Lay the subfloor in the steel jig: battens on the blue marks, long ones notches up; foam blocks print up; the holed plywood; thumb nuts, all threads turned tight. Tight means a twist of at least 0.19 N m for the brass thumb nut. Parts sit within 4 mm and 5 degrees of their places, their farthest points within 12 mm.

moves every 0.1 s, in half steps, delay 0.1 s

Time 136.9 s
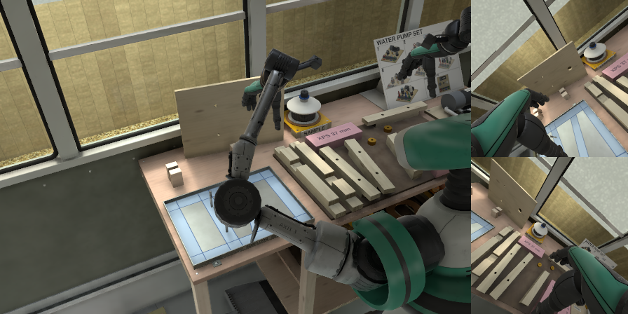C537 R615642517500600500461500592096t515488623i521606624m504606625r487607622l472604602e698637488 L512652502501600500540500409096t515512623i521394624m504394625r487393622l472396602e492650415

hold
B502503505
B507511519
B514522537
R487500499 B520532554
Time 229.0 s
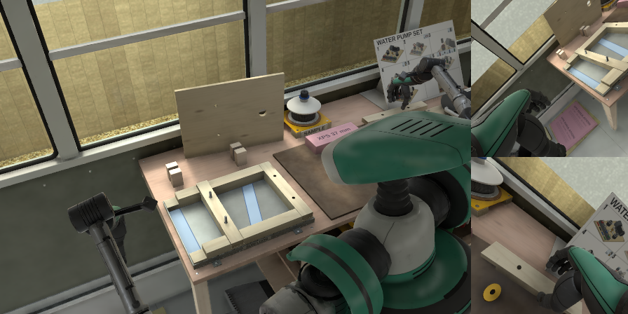C537 R645715613501600499461502592049t515515624i521579626m504579625r487579621l473581609e659676510 L425680416502600497527496404080t515501625i521406625m504406626r487405621l472405607e472671336

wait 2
R500500500
R499502498
hold
R500500500
hold
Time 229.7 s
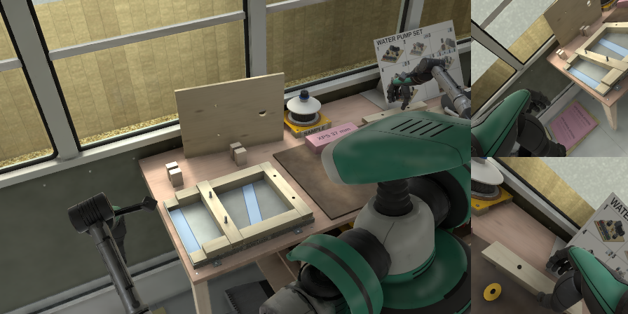C537 R645715613501600499461502592049t515515624i521579626m504579625r487579621l473581609e659676510 L425680416502600497527496404080t515501625i521406625m504406626r487405621l472405607e472671336

hold
R500508500
R498518499
R498530499
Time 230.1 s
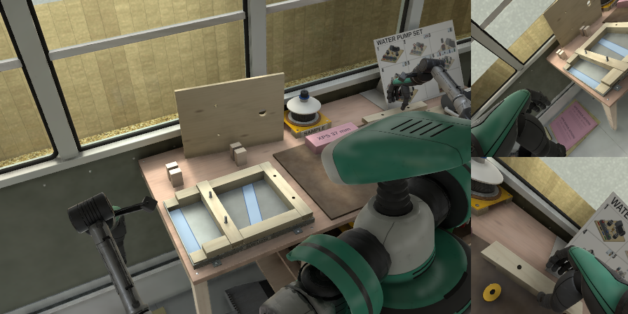C537 R645716613501600499461502592049t515515624i521579626m504579625r487579621l473581609e659676510 L425680416502600497527496404080t515501625i521406625m504406626r487405621l472405607e472671336

R498538499
R500540500500502500500
R500538500
R500528500
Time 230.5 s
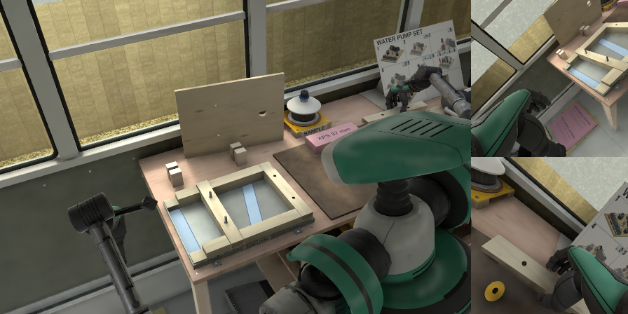C537 R645724613501600499461502592049t515515624i521579626m504579625r487579621l473581609e660677510 L425680416502600497527496404080t515501625i521406625m504406626r487405621l472405607e472671336

R500520500t500503500i500497500m500497500r500497500l500497500
R500510500t500508500i500491500m500492500r500492500l500491500
Rt500512500i500487500m500488500r500488500l500488500
Rt500511500i500492500m500489500r500490500l500490500
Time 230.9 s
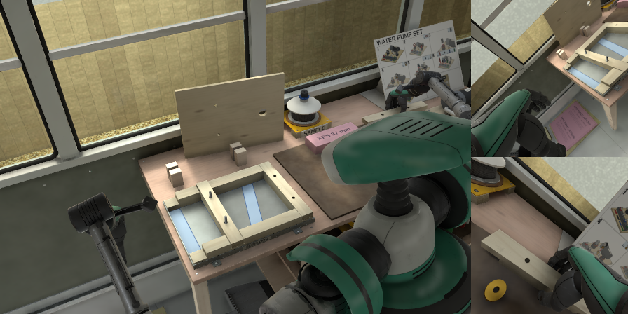C537 R645727613501600499461502592036t515521624i521572626m504572626r487572621l473573609e660677510 L425680416502600497527496404080t515501625i521406625m504406626r487405621l472405607e472671336

Rt500499500i500498500m500499500r500495500
Rt501517496i499491497m500498498r500499500l500497500
Rt503534488i499483494m500494496r500497499
Rt505546480i499476492m500489496r501495499
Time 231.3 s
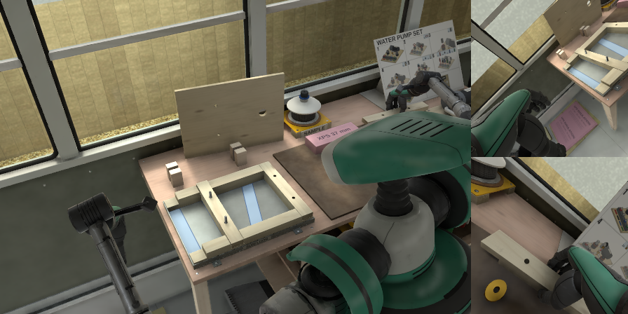C537 R645727613501600499461502592033t516522624i521570625m504570625r487569622l473568609e660677510 L425680416502600497527496404080t515501625i521406625m504406626r487405621l472405607e472671336

R500496500t504543481i499476492l500497500
R499484498t504544480i499473491m500487496r501494498
R499466498t503542481
R500442500t501541482i500473491l501497499
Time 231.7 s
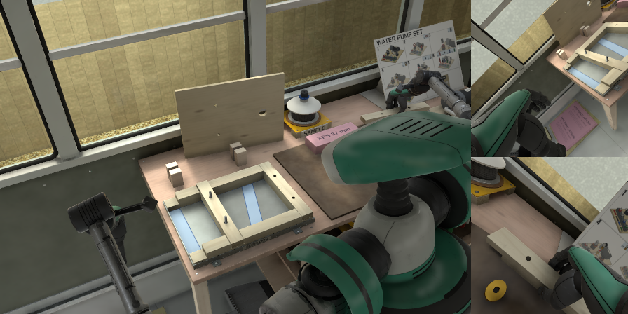C537 R645724613501600499461502592031t518524624i520571626m503569625r488568621l472566609e660677509 L425680417502600497527496404080t515501625i521406625m504406626r487405621l472405607e472671336

R500422500t500538484i501474491m501489496r500496499
R498408499t499535487i501477493m501490497r500497499
R497404497500498500500t498532488i500479493m501491497l500499500
R492408494500496500500t498530490i499480495m501492498l500499500
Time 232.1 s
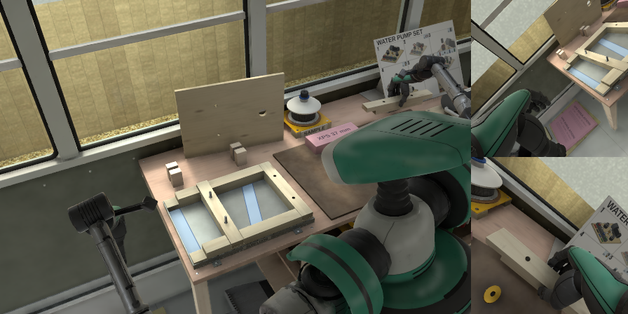C537 R644707613501600499461502592032t517523624i521570626m504569625r487568621l473566609e658675511 L425680416502600497527496404080t515501625i521406625m504406626r487405621l472405607e472671336

R480418487498494501500t497528491i499481495r500498500
R451438475498488501500t497528491i500482495m501493498l500499500
R424462460500482500500t497527492i500483496
R399484446500476500500t498527492i500484496m500494498
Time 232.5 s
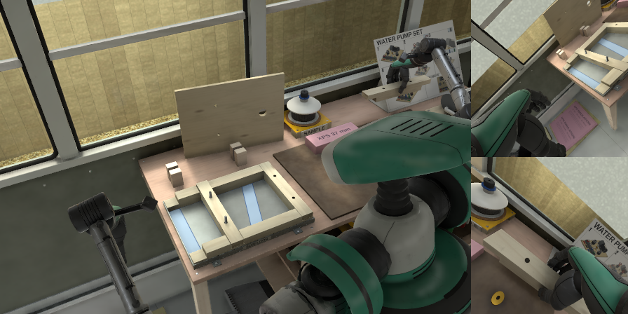C537 R636695609501600498455502589032t515522624i521569626m504569625r487569622l473567609e658673511 L425680416502600497527496404080t515501625i521406625m504406626r487405621l472405607e472671336

R384496436500474500500t499529491m500493498r500496499
R374504430498472501500
R371508429498470501500
R371508429497470503500t500531490i499483495r501496499
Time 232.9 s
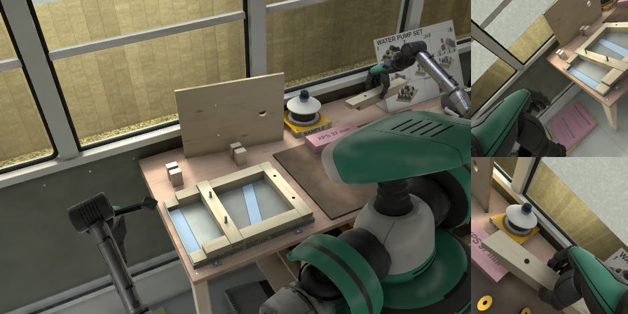C537 R609695594502600499437502577032t515522624i522569626m504569625r487568622l473567609e662673508 L425680416502600497527496404080t515501625i521406625m504406626r487405621l472405607e472671336

R371506427499470502500
R372506425499470502500
R374506424498470501500e480502518
R376508424498470501500
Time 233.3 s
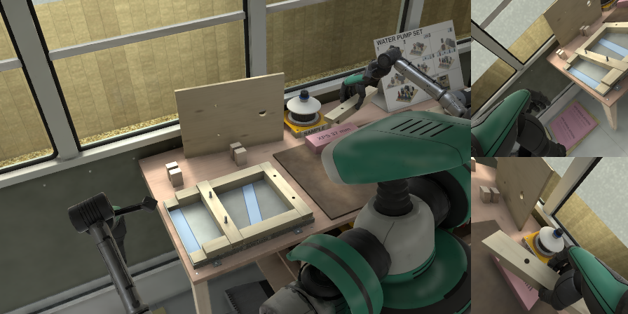C537 R586697581502600498424503565032t515522624i521569626m504569625r488568622l473567609e659674510 L425680416502600497527496404080t515501625i521406625m504406626r487405621l472405607e472671336

R376506424499470502500
R377508421498472501500
R377506421498472501500
R379506420498472501500e442508531
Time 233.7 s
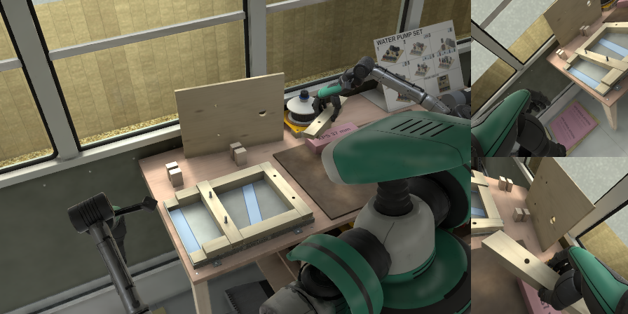C537 R562699565502600498412503548032t515522624i521569626m504569625r488568622l473567609e650676516 L425680416502600497527496404080t515501625i521406625m504406626r487405621l472405607e472671336

R380506418499472502500e436506531
R382506417499472502500e428506531
R382510416498472501500e421510529
R384508415500472500500e414508525
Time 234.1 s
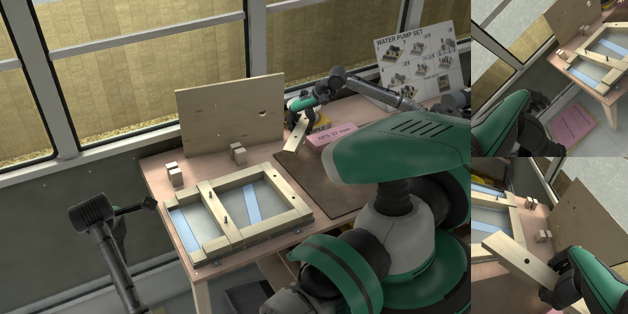C537 R535701547502600496404503528032t515522624i521569626m504569625r488568622l473567609e636678522 L425680416502600497527496404080t515501625i521406625m504406626r487405621l472405607e472672337

R385508412500472500500e410504520
R387510410500472500500
R387510410498472501500
R388508408498472501500
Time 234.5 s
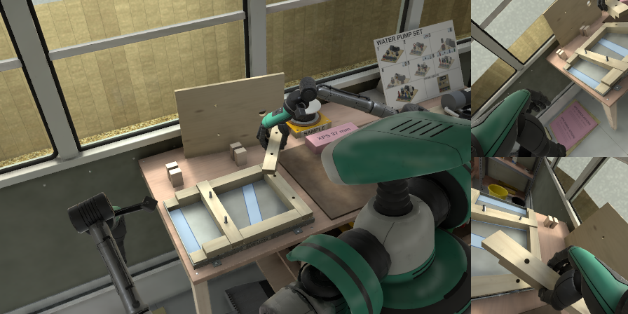C537 R515703531503600496401503511032t515522624i521569626m504569625r488568622l473567609e616679525 L425680416502600497527496404080t515501625i521406625m504406626r487405621l472405607e472672336

R388508408500472500500
R390508407501474502500e394498485
R390510407501474502500e393496475
R392508406499474502500e390496465
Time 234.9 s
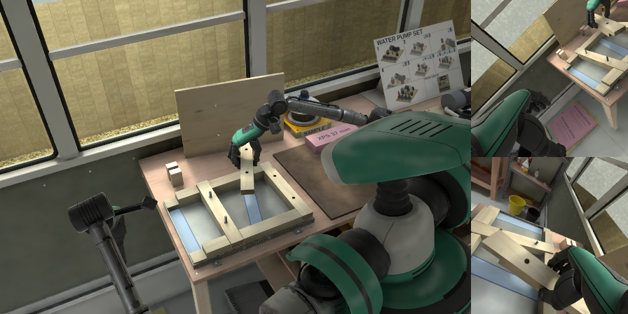C537 R492705513504600496400503492032t515522624i521569626m504569625r488568622l473567609e594679522 L424680416502600497527496404080t515501625i521406625m504406626r487405621l472405607e472671336

R391510404498472501500e389496455
R393512404500474500500
R399512411501476502500
R435506442501484502500
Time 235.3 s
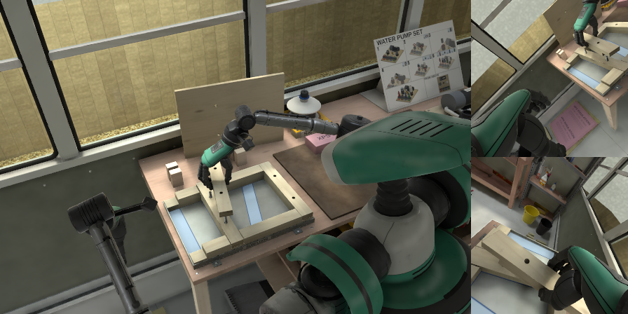C537 R469708492505600496404504472032t515522624i521569626m504569625r488568622l473567609e572678511 L424680416502600497527496404080t515501625i521406625m504406626r487405621l472405607e472672336

R475500478
hold
hold
hold
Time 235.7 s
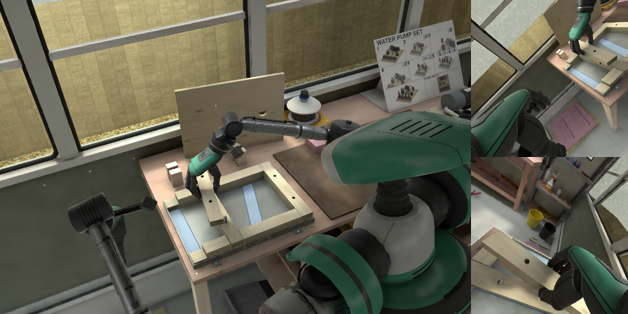C537 R468708491505600496404503471032t515522624i521569626m504569625r488568622l473567609e568678508 L425680417502600497527496404080t515501625i521406625m504406626r487405621l472405607e472671336

hold
hold
R501496502
R501496502
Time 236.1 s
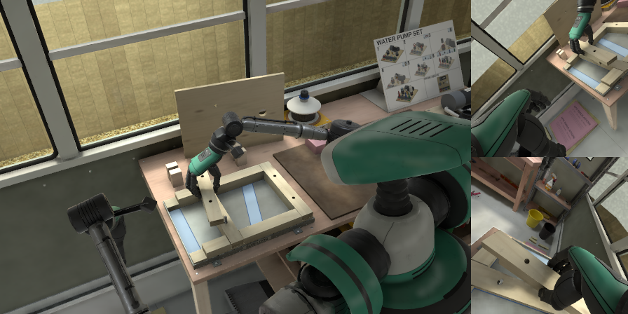C537 R467708491504600496404503471032t515522624i521569626m504569625r488568622l473567609e568678508 L424680416502600497527496404080t515501625i521406625m504406626r487405621l472405607e472671336

hold
hold
R460510464500490500500
R424522430500480500500e422484425
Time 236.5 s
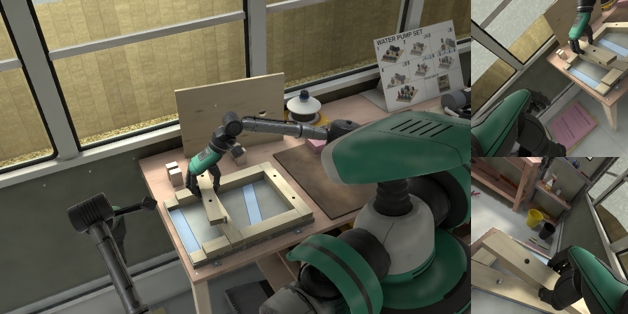C537 R463709487505600496406503467032t515522624i521569626m504569625r488568622l473567609e566678506 L425680417502600497527496404080t515501625i521406625m504406626r487405621l472405607e472671336

R411534415500478500500e415472406
R425532434502484501500e430470410
R453528460501490502500e453484432
R477520479501494502500e476494459
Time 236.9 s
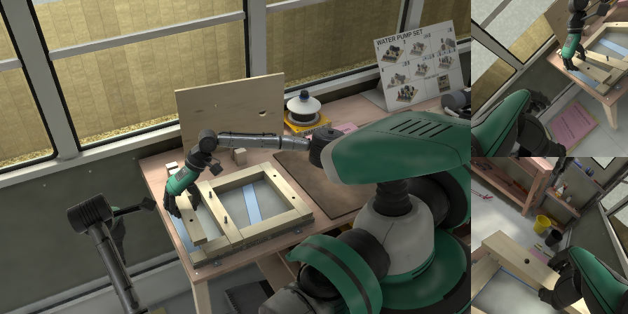C537 R450716476506600497410504457032t515522624i521569626m504569625r488568622l473567609e551674489 L424681416502600497527496404080t515501625i521406625m504406626r487405621l472405607e472671336

R493510496e492500486
Re497500497
hold
hold
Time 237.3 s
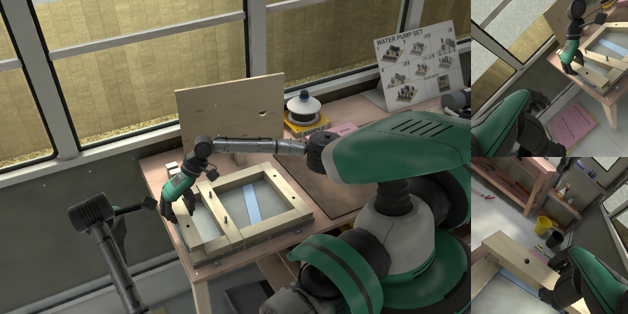C537 R449717475505600497410503456032t515522624i521569626m504569625r488568622l473567609e550674487 L424680416502600497527496404080t515501625i521406625m504406626r487405621l472405607e472672336

hold
R494494502500498500500
R491494505498496501500
R490508503
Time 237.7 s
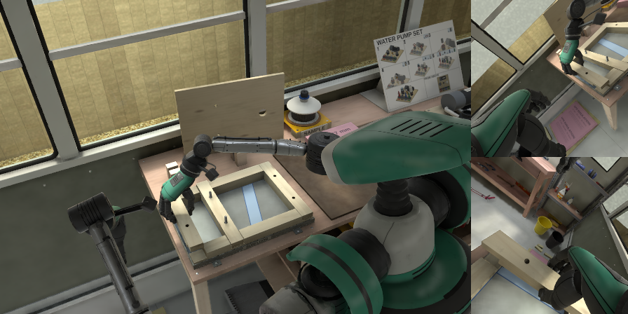C537 R448717476505600496411503455032t515522624i521569626m504569625r488568622l473567609e549673484 L425680416502600497527496404080t515501625i521406625m504406626r487405621l472405607e472672336

R496526501500498500500
R500532500
R501528502
R499516504
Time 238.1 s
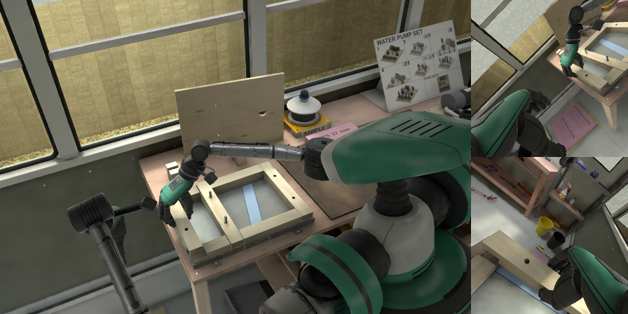C537 R448722476505600496411503454032t515522624i521569626m504569625r488568622l473567609e548676482 L424680416502600497527496404080t515501625i521406625m504406626r487405621l472405607e472672336

R499508504
R501502504504500501500
R508504500507500502500
R513502501t501532489m500494498r500496499l501498500
